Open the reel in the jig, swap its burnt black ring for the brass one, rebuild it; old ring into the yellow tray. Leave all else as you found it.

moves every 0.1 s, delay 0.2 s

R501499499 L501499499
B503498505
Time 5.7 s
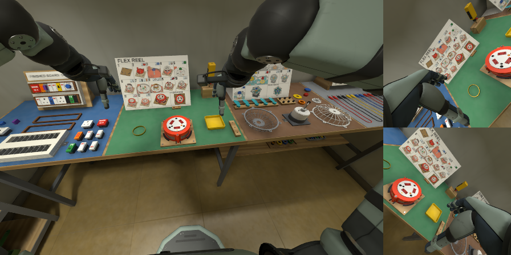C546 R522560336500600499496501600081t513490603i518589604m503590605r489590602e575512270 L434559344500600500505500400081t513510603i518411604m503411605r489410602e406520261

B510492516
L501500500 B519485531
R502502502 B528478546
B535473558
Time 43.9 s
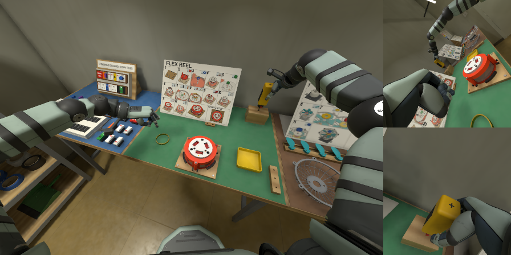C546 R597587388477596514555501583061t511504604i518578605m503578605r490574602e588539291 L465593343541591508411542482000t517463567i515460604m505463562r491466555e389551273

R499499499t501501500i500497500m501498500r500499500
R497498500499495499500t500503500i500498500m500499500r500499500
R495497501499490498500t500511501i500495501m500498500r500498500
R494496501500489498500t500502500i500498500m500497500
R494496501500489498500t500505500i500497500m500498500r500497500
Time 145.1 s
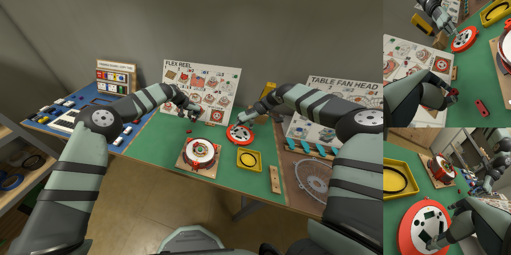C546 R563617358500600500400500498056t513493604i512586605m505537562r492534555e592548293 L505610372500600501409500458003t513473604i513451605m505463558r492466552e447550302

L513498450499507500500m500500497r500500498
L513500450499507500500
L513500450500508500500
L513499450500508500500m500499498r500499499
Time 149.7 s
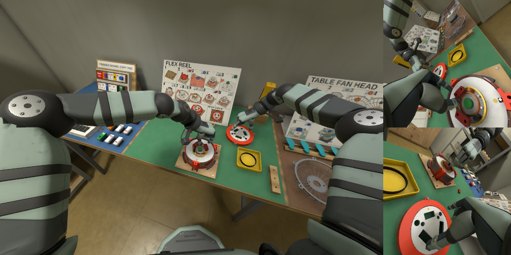C546 R563617359500600500400500498056t513493604i512586605m505537562r492534555e592548294 L515606333500600501402500479013t513479604i513446606m505462554r492465548e432537295

L474500545500497500500m500500504r500501504
L474500544500497500500i499499500m500499503
L477508538500497500500t499503500i499497499m500500502
L483521529t500507500i500494499m500500502r500500501
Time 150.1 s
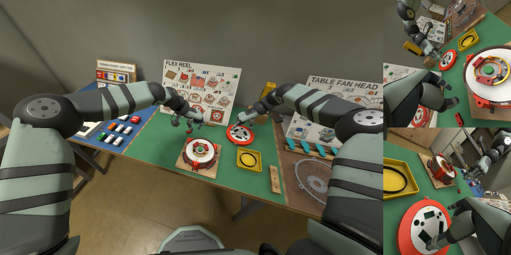C546 R563617358500600500400500498056t513493604i512586605m505537562r492534555e592548294 L504606353500600500403500474011t513477604i513444606m505464559r492466554e433540296

L489528518501499501500t500503500i500498500
L494524508t500504500i500496500m500500502
L498516500501499500500
L499508498t500506500i500494500
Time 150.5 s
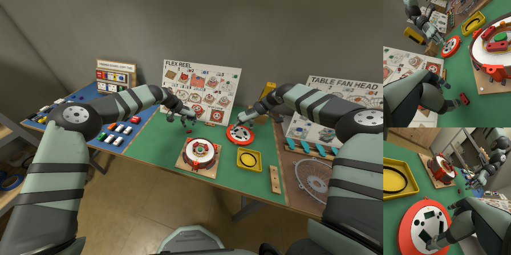C546 R563617358500600500400500498056t513493604i512586605m505537562r492534555e592548293 L498615364500600500404500472018t513482604i513440605m506463561r492467555e437548300

L499502498t500506500i500494500
hold
hold
hold
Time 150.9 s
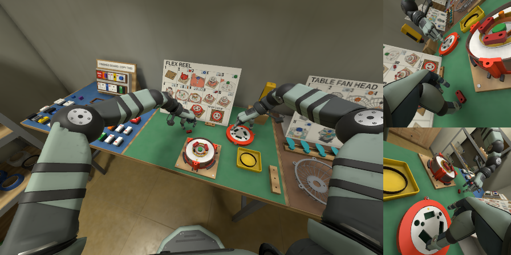C546 R563617358500600500400500498056t513493604i512586605m505537562r492534555e592548294 L498618365500600500404500471026t512487604i513434605m506464563r492467555e436550301

hold
L499505498
L499511498500501500500
L498514498
L498513498t500498500i500502500
L499510498t500494500i500505500
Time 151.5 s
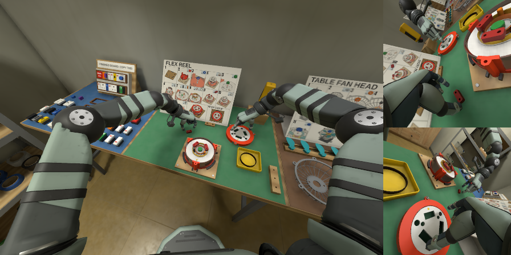C546 R563617358500600500400500498056t513493604i512586605m505537562r492534555e592548294 L498621365500600500404500472028t512489604i513432605m506464563r492467555e436552302

L499507498
L499504499t500495500i500505500
L499501499t500496500i500505500
Lt500496500
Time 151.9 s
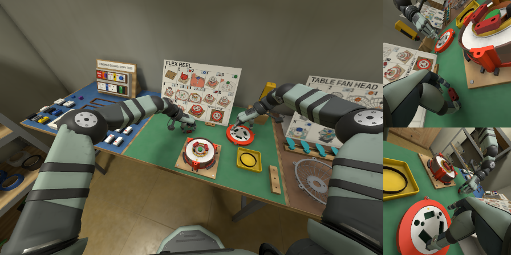C546 R563617358500600500400500498056t513493604i512586605m505537562r492534555e592548293 L498625364500600500404500472022t512485604i513436605m506464563r492467555e436554302

Lt500496500i500505500
Lt500496500i500505500
Lt500498499i500502499m500500499
L499497498t501493498i501506498m500500498r500499499
L499487498t501489497i502510497m500500497r500500497e501499500
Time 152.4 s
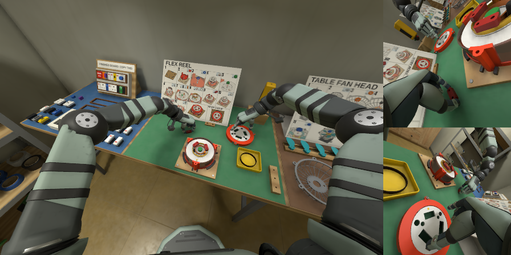C546 R563617358500600500400500498056t513493604i512586605m505537562r492534555e592548294 L498626364500600500404500472016t513481605i513441606m506464563r492467555e436554303

L499473499500501500500m500500497
L499461498i501510498m500500497r500500498
L501456493500502500500m500500497r500500498
L505466477500508500500r500500498
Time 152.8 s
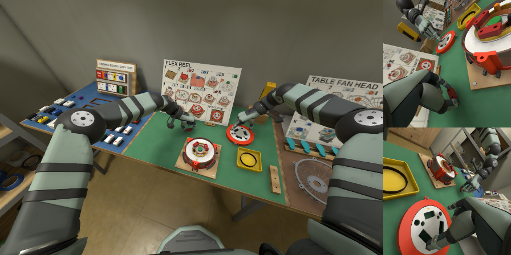C546 R563617358500600500400500498056t513493604i512586605m505537562r492534555e592548293 L498620364500600500404500473015t513480604i513442605m506463560r492466553e436552302

L508480462499515500500m500500497r500500498
L509491454500518500500
L511497451500519499500m500500497r500500498
L511500450500520499500e491495496
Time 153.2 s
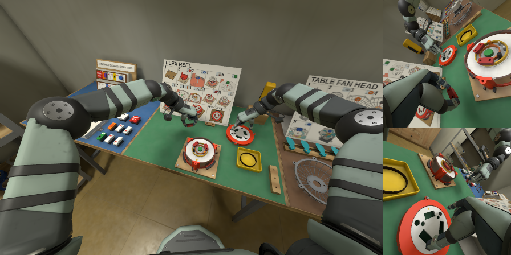C546 R563616358499600500400499498056t513493604i512586605m505537562r492534555e592548294 L500606356500600500401500484014t513480604i513442605m506463557r492466551e434542298

L511500450499520500500e494495496
L511499451499519500500m500499499r500499498e498494496
L510500455500518500500e500495497
L507504469500512500500
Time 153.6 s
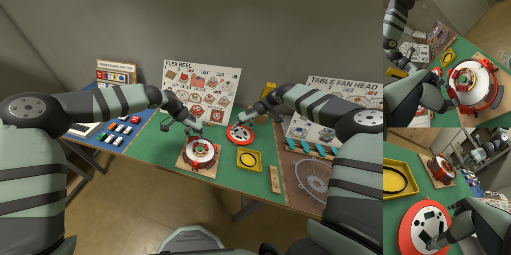C546 R563617358500600500400500498056t513493604i512586605m505537562r492534555e592548294 L505606335500600500401500513014t513480604i513442605m506463554r492466549e429538294

L503508485500506500500
L500507495r500499499
hold
L499500499
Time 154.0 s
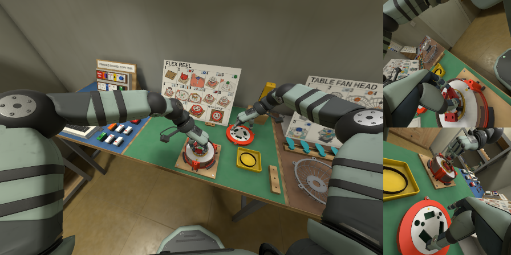C546 R563617359499600500400499498056t513493604i512586605m505537562r492534555e592548294 L508608321500600500405500532015t513480604i513442605m506462553r492465547e429537294

hold
hold
hold
L498503499500498499500
L498506498500497499500
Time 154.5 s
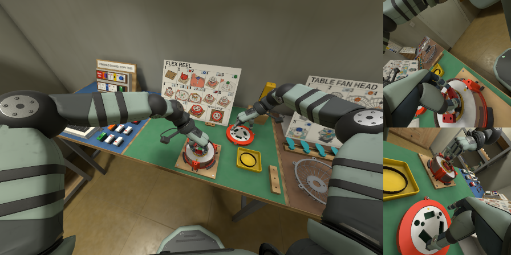C546 R563617358500600500400500498056t513493604i512586605m505537562r492534555e592548294 L508609321500600500405500532015t513480604i513442605m506462553r492464546e429537294

L498507498
L499507499501499500500
hold
hold
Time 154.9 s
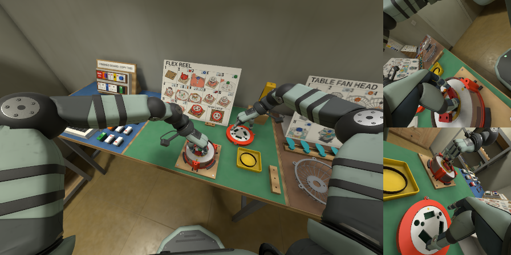C546 R563617358500600500400500498056t513493604i512586605m505537562r492534555e592548294 L507611321501600500404501529015t513480604i513442605m506462553r492464546e428538294

L499500499
hold
hold
hold
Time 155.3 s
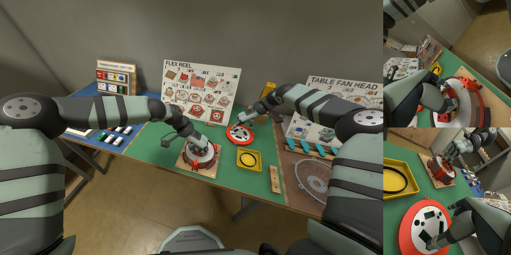C546 R563617358500600500400500498056t513493604i512586605m505537562r492534555e592548294 L507612321501600501404500529015t513480604i513442605m506462553r492464546e428539294

Rt500498500i500502500
Rt500497499i500503499
Rt500497499
hold
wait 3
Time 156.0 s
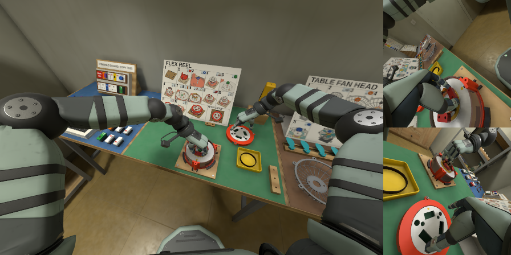C546 R563617358500600500400500498060t512490603i512588604m505537562r492534555e592548294 L507612321501600501404500529015t513480604i513442605m506462553r492464546e428539294

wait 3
R499507499t500506501i500499500 Lt500492499i501509498
R499514499t500509499i500495501 Lt500497500i500503500
R499512499t500512495i500492500 Lt501500500i500499500
R499505499i500492494 Lt500501500
Rt500504495i500491490 Li500499500
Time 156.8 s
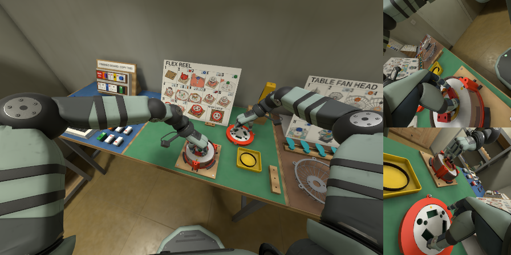C546 R563621358500600500400500498050t512497603i512583606m505537562r492534555e592550294 L507612321501600501404500529016t512480604i513441605m506462553r492464546e428539294

Rt500504494i500498493 Lt500501500i500499500
Ri500498494 Lt500503500i500497500
Rt500504498i500498501 L499498498t500504500i500496500
Rt500500499i500499499 L499490499
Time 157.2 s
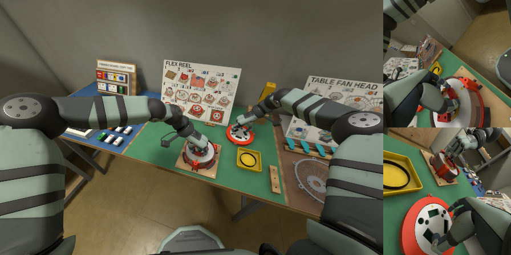C546 R563622359500600500400500498038t513505596i512574597m505537562r492534555e592551295 L507612321500600501404500529018t513482604i513439605m506462553r492464546e428539294

Ri500500498 L496482500500499499500m500501504r500501504
Rt500499499 L483479506500495495500m500501506r500502505
Ri500500499 L468479513499490491500t500501500m500501506r500502505
L458483517499488489500i500499500m500500505r500501505
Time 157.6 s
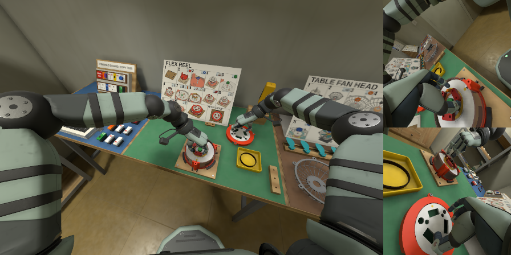C546 R563622358499600500400499498036t513506594i513572595m505537562r492534555e592551294 L506607321502600501404501528023t512485604i513436605m506463555r492465548e427537293

L456487519500487488500t500501500r500500504
L457488519500487488500m500500502
L459488518499487489500
L458488518499487489500e467520482
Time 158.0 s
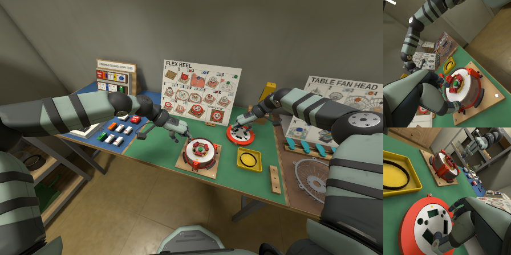C546 R563621359500600500400500498036t513506594i513573595m505537562r492534555e592551295 L490600330518598502402518509024t512486604i513435605m506464561r492466554e409540286

L457488517499487488500
L457488518499487488500m500500501
L460488517500487489500
L476493509500492494500
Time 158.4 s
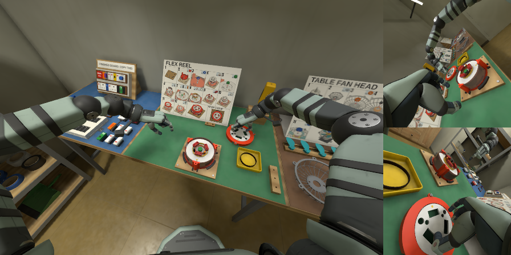C546 R563621359500600500400500498036t513506594i513573595m505537562r492534555e592551295 L472595338535594505407535490024t512486604i513435605m506464562r492466555e394548278

L492497503
L501499500500500500500
hold
hold
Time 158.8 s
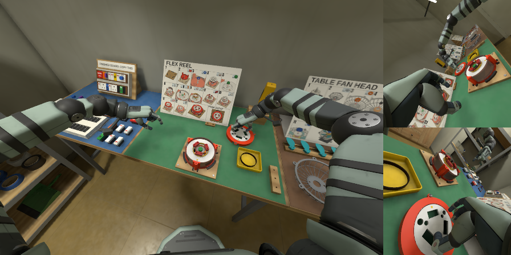C546 R563621359500600500400500498036t513506594i513573595m505537562r492534555e593551295 L464592343541591509411542481024t512486604i513435605m506464563r492466555e389552273

hold
L500499498
L501499498
hold
hold
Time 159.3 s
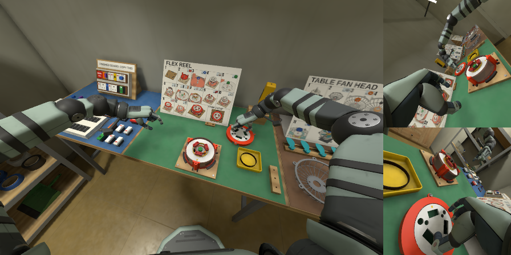C546 R563621359500600500400500498036t513506594i513573595m505537562r492534555e592551295 L464592343541591508411542481024t512486604i513435605m506464563r492466555e389552273

hold
R500507499
R500514499501500499500
R501513499
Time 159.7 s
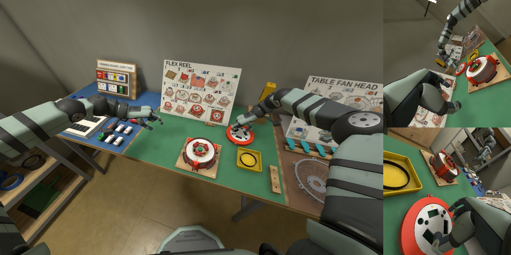C546 R563622359500600500400500498036t513506594i513573595m505537562r492534555e592551295 L465592343541591509411542481024t512486604i513435605m506464563r492466555e389552273

R500509499500500500500
hold
R500501498
Rt500501499
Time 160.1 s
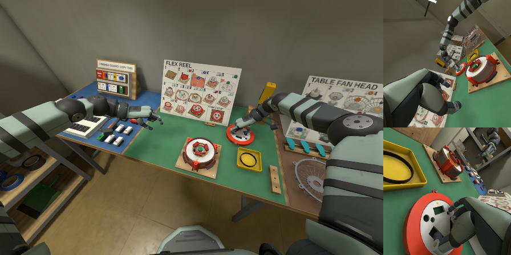C546 R563627359500600500400500498036t513506594i513573595m505537562r492534555e593553295 L465592343541591508411542481024t512486604i513435605m506464563r492466555e388552273

Rt500505497
hold
R500499499t500505498
Rt500501500
Rt500502500i501494499r500500499
Rm500500498r500500498
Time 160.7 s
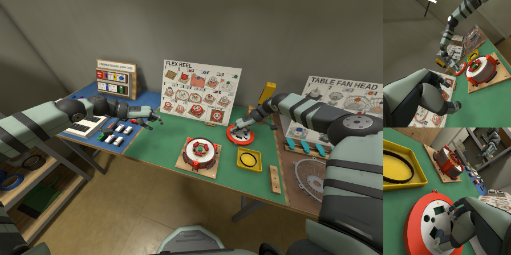C546 R563627359500600500400500498031t513511591i512573595m505537562r492534555e593553295 L465592343541591508411542481024t512486604i513435605m506464563r492466555e388552273

Rt501504499i501493497m500500497
R500500499t500505499r500500498
hold
Rt500505499m500500499r500501498
Rt500506499i500493499m500500498
hold
R500499499t500507499i500491499m500500498r500500499
R500494499
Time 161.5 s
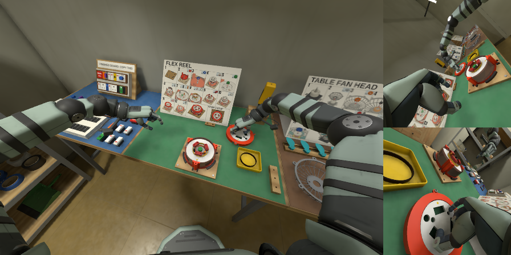C546 R563627359500600500400500498030t513511591i513571593m505537558r491535552e593553296 L465592343541591509411542481024t512486604i513435605m506464563r492466555e388552273

R500488499t501509498i502489497m500500498r500500498
R500481498
R500475498t501510497i502488497r500501498
R500469498
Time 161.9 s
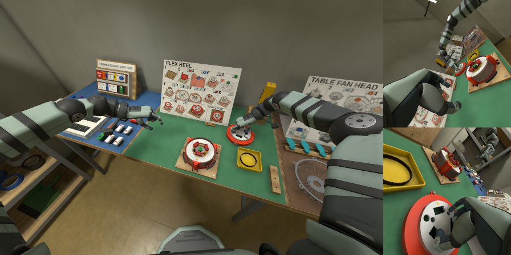C546 R563624359500600500400500498030t513511591i513571593m505537556r492535550e592552295 L465592343541591508411542481024t512486604i513435605m506464563r492466555e389552273

R499467498500500499500t500511497i501486497m500501499r500501499
R494466495500499499500
R488468491500498500500e495487496
R478477486500497500500t500512496i502485496m500500498r500500499e498491496
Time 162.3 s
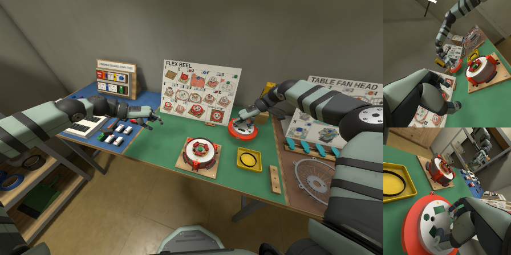C546 R563611358501600501400501498030t514512591i513572593m505537555r491536548e591546293 L465592343541591508411542481024t512486604i513435605m506464563r492466555e388552273

R470487482500496500500
R465494479500495500500
R464498478500495500500
R464499477500495500500
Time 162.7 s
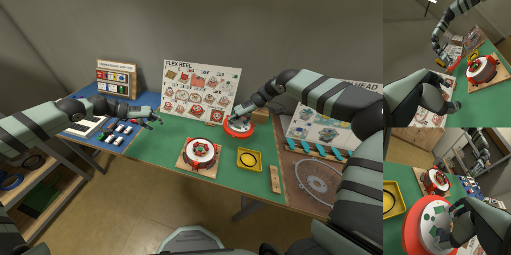C546 R553603353501600501400501493030t514513592i512572593m505538553r491536548e591540290 L465592343541591508411542481024t512486604i513435605m506464563r492466555e389552273

R464499477500496500500
R463499478500496500500
R463500478500495500500
R464500478500495500500
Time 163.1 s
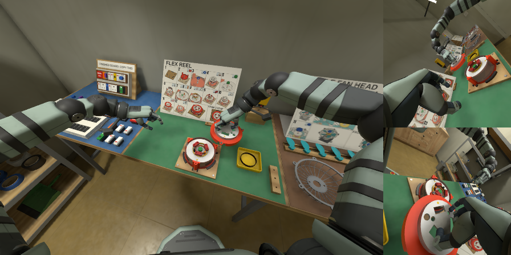C546 R536602344501600501401501486030t514513592i512572593m505538553r491536547e592539289 L465592343541591508411542481024t512486604i513435605m506464563r492466555e389552273

R464500478500495501500e492503508
R464500478500495501500e490504509
R466501479500495500500e487502509
R472506483500496500500
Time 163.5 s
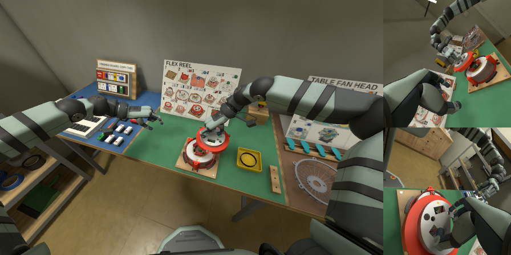C546 R520603335501600501402501479030t514513592i512572593m505538553r491536547e589539291 L465592343541591508411542481024t512486604i513435605m506464563r492466555e389552273

R481511488
R491511493500499501500
R498508497
R501504499
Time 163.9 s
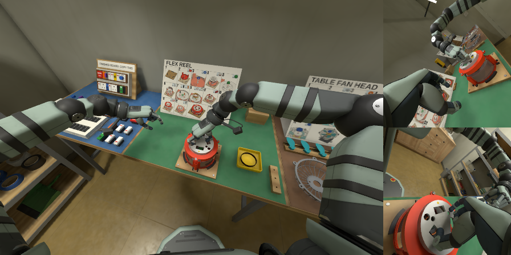C546 R510606329501600501403501474030t514513592i512572593m505538553r491536547e585540294 L465592343542591508411542481024t512486604i513435605m506464563r492466555e389552273

hold
Rt499511496
hold
hold
hold
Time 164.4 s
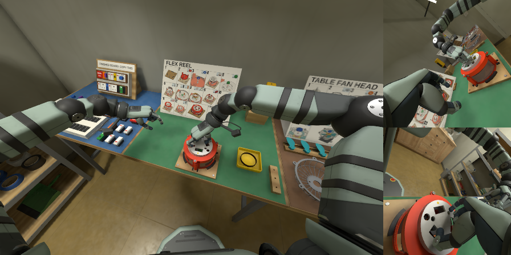C546 R509608328500600501404500474030t514513592i512572593m505538553r491536547e585541295 L465592343541591508411542481024t512486604i513435605m506464563r492466555e389552273

R501500499
R502500499
hold
hold
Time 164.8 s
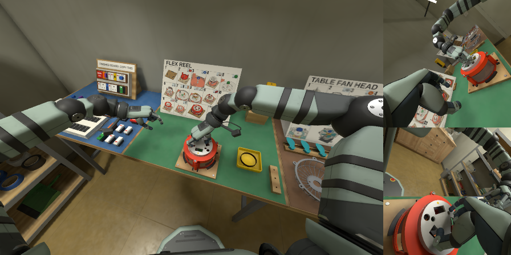C546 R509608329500600501404500474030t513513592i512572593m505538553r491536547e585541295 L465592343541591508411542481024t512486604i513435605m506464563r492466555e389552273

hold
R501499500499498500500
R502500501498497500500
hold
R501500499
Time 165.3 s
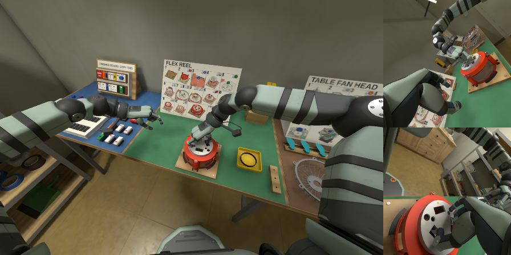C546 R510608329500600500404500473030t513513592i512572593m505538553r491536547e585541295 L465592343541591509411542481024t512486604i513435605m506464563r492466555e389552273

R501502498
R501505498
R501506499
R500506499
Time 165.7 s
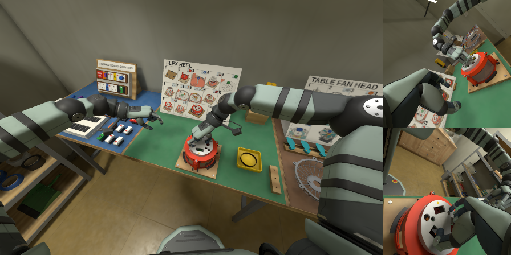C546 R510609329500600499404500471030t513513592i512572593m505538553r491536547e584541295 L465592343541591508411542481024t512486604i513435605m506464563r492466555e389552273

R500506499
R500505499
R501503499
Rt498511495i502484497
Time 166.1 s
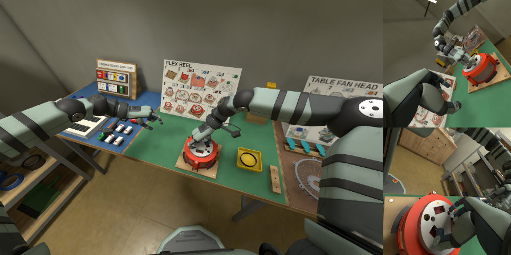C546 R510612329500600499404500471030t513513592i512572593m505538553r491536547e584543296 L465592343541591508411542481024t512486604i513435605m506464563r492466555e389552273

hold
hold
R500499499500502500500
R500499498500504500500
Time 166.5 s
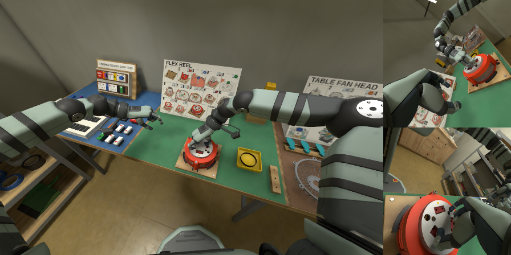C546 R510613329500600499404500471029t512514591i512573594m505538553r491536547e584543296 L465592343541591509411542481024t512486604i513435605m506464563r492466555e389552273

R500499498500505500500
R500499499500504500500
R501499499500503501500
hold
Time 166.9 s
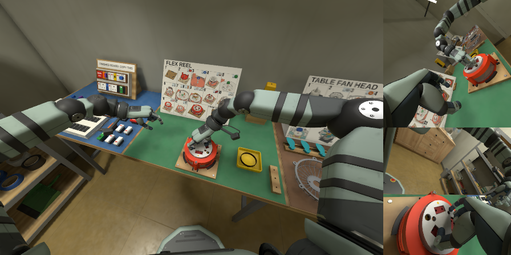C546 R510613329500600498403500476029t512514591i512574594m505538553r491536547e585543296 L465592343541591508411542481024t512486604i513435605m506464563r492466555e389552273

R501500499500500500500
R500501498
R500502498
hold
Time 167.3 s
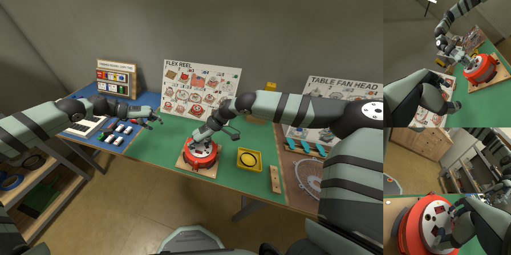C546 R510613329500600498402499478029t512514591i513574594m505538553r491536547e586544295 L465592343541591508411542481024t512486604i513435605m506464563r492466555e389552273

hold
R501500499
hold
hold
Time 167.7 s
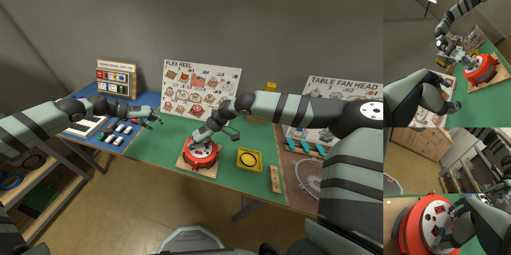C546 R510613329500600498402500478029t512515591i512574594m505538553r491536547e586544296 L465592343541591509411542481024t512486604i513435605m506464563r492466555e389552273

R501500499499502501500
R502500500498504502500
R502500500499503502500
R502500499499501502500t500509496
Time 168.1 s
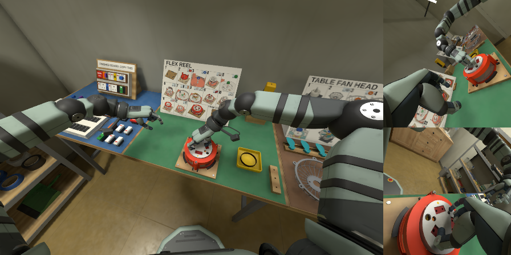C546 R510613329500600498402499479029t512515591i513574594m505538553r491536547e586544296 L465592343541591509411542481024t512486604i513435605m506464563r492466555e389552273

R501499498499498502500
R500499499500496501500
R500500499500498500500
R501500499500502500500
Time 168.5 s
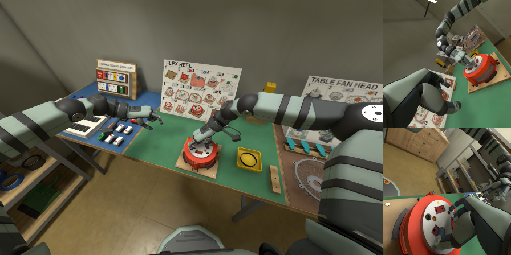C546 R510613329497600496402496481029t512515591i513574594m505538553r491536547e588545295 L465592343541591508411542481024t512486604i513435605m506464563r492466555e389552273

R501499498500504500500
R501499499501503500500
R501500499
R500500499500498500500
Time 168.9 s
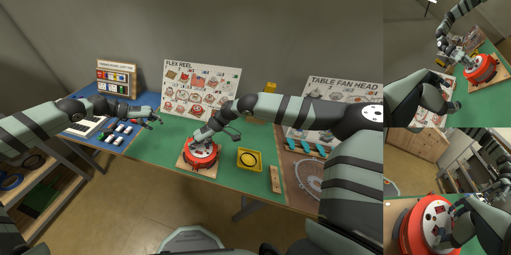C546 R510613328497600496402496482029t512515591i513574594m505538553r491536547e588545295 L465592343541591508411542481024t512486604i513435605m506464563r492466555e389552273

hold
hold
R501499499
hold
